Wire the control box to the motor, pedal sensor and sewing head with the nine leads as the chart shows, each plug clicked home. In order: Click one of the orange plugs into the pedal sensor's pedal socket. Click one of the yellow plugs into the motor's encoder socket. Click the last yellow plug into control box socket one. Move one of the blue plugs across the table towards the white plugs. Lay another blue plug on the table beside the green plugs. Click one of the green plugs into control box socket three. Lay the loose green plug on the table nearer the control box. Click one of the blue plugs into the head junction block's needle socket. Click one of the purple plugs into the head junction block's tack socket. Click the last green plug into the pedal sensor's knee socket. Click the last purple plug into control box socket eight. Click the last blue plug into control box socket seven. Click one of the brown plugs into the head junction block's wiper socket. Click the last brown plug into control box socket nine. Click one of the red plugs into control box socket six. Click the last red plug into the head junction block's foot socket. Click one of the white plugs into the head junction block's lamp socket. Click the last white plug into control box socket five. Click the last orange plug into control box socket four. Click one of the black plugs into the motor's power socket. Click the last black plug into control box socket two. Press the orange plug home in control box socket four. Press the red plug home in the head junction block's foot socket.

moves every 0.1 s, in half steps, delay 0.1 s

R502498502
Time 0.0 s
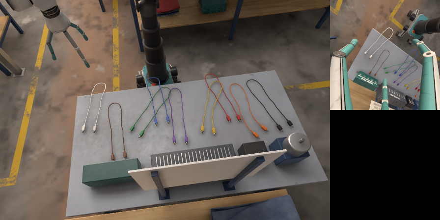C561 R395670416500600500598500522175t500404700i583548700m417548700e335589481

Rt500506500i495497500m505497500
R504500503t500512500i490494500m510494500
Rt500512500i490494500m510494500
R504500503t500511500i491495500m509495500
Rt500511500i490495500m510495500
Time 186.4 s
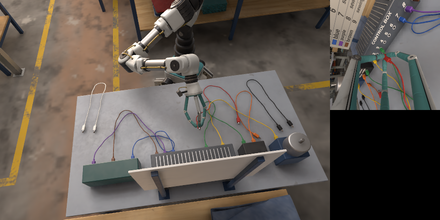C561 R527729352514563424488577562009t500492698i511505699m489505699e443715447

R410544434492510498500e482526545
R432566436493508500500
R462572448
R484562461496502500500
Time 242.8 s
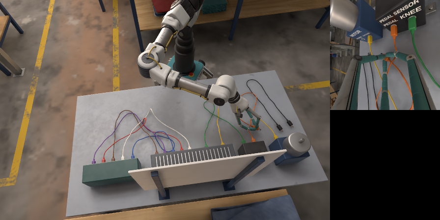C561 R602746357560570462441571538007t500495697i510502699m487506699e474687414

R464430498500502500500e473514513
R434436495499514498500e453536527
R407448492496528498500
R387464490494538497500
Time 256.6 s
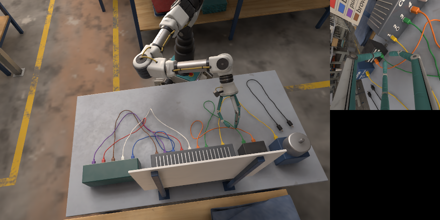C561 R573730353518565426484576563028t500480700i518510699m482510700e469692417

R629494538505490501500
R629496538505488501500
R629496538504488500500e621412480
R630498539506488499500e620432487
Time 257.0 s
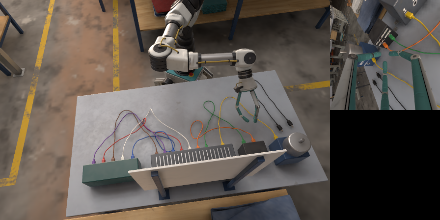C561 R596730359521567429479574564028t500480700i518510699m482510700e489670409

R632498538504488500500
R630510535504488500500
R622526530504488500500
R602558519504490500500
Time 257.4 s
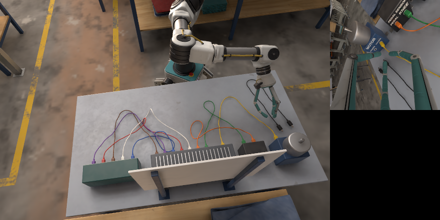C561 R619731365525569433475572565028t500480700i518510699m482510700e512658408

R578582507504492500500
R547586498502494499500e569512503
R525574495
R509544495
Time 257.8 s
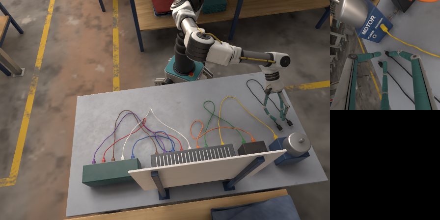C561 R633745366528571435472571565028t500480700i518510699m482510700e529657408

hold
hold
hold
hold
R505508492500504500500
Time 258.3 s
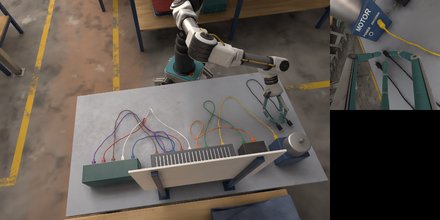C561 R633749366529571435472571565028t500480700i518510699m482510700e532658409

R511522480501506502500t500503500i498499500m503498500
R514534476t500505500i496498500m505497500e537510504
R510536478t500505500i496498500e536506506
R505522488t500505500i496498500m505497500e524502505
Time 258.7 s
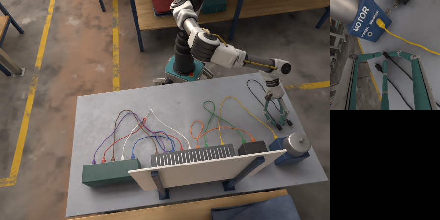C561 R635753363527571435473570566023t500482700i516509699m485509700e536659409

Rt500505500i496498500m505497500e514500504
Rt500505500i496498500m505497500
Rt500505500i500501500m501500499
Rt500502499i497499499m504499498
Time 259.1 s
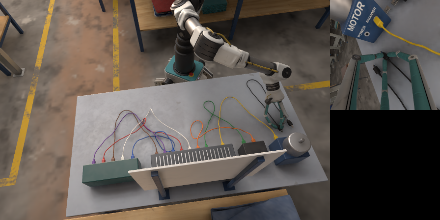C561 R635756361526571435473570566014t500488700i513507700m488506700e538658410

R499500503t500508497i488494496m513494495
Rt500514494i479488491m522488491
Rt500518492i474486488m526486488
hold
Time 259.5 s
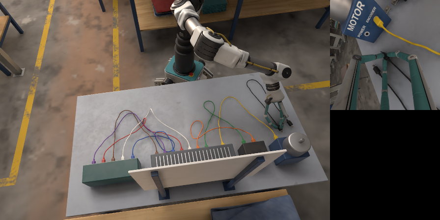C561 R635756361527571435473570566010t500491699i513506699m490505699e538658410

R499488503499502498500t500516494i474489489
R499468503497504499500t500514495m526488489
R500438504495512499500i473489488m526488488
R500404504489520497500t500512496m527488488
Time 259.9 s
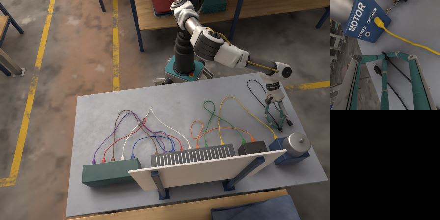C561 R635754361526571434474571565007t500494697i512505699m490504699e538658410

R500410493484530496500
R500444468479534496500
R501490451481532495500
R503524450486522496500i472489488m528489488
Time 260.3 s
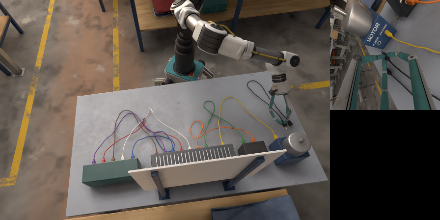C561 R635740359517564425485577563007t500495697i512505699m490504699e543652413

R501530462492514498500
R499518479
hold
Rt500511496i472490488m529489487
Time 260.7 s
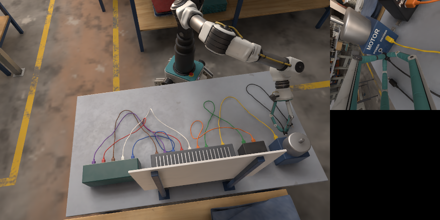C561 R635744350510559420493580559007t500495697i512506699m490505699e550655415

hold
hold
R500498496500498500500t500510496i472491488m528491487
R502498487
R503498482
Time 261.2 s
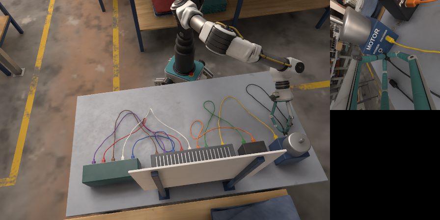C561 R635745350510559420493580559007t500495697i512506699m490505699e550655415

R503498482
R504496486
R500496488t500509498i472491488m529491488
R500496493
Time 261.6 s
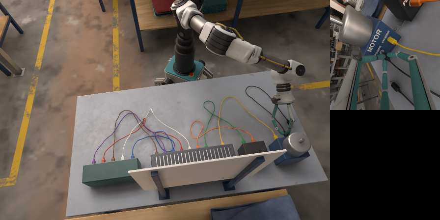C561 R636745347510559420492580559007t500495697i512506699m490505699e550656414

hold
hold
Rt500506498i471491488m530491487
hold
R498498497t500509497i464487483m536487482
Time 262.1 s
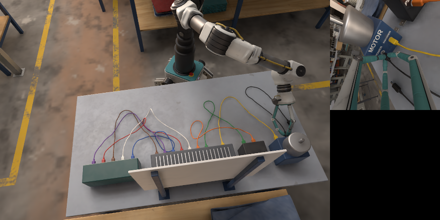C561 R636745346511560420492580559006t500497697i512508699m490506700e550657414

R497496488t500513494i459483478m542484477
R497496479t500514494i458482477m543484476
R493496476i459483478
R491496477t500511495i460484479m541485478e493518492
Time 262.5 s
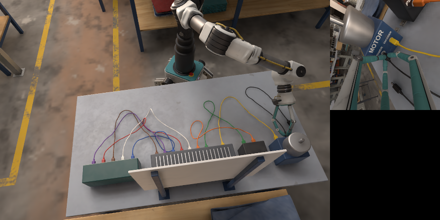C561 R636744345511560420492580559005t500498696i511508699m490507700e550657414

R493496481t500510496e496518493
R496496481e501512497
R502498483t500509497
R503500485t500508497
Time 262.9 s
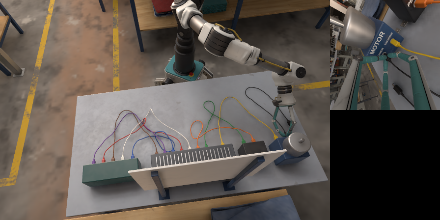C561 R636744344511560421492580560006t500500695i511509699m490508699e549658414

R498500489t500508497i459484478m542484478
R497500490
Rt500507498
Rm542485478
hold
Rt500507498
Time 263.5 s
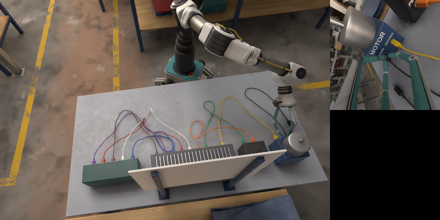C561 R636744343511560421492580559006t500499696i511509699m490508699e550658414

hold
R495500491t500505499i460485479m541486479
R496498500t500503500i462487481m539488481
R497498511t500502500i472489488m528489488
R498498513t500501500i490497497m511497497
R498498513t500501499i500501500m500501500
Rt500501499i501502500m500502500
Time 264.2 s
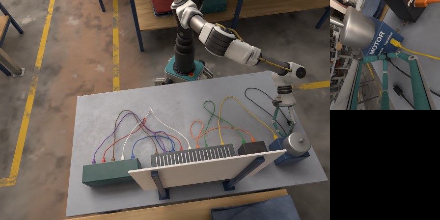C561 R636744344511559420492580559007t500497698i512508699m489507700e550658414

R498498513t500500499i501502500m499502500
R499496510t500499499i501502499m499502499
Rt500493500i505503500m497504499
R499490505t500486501i507503500m494504499
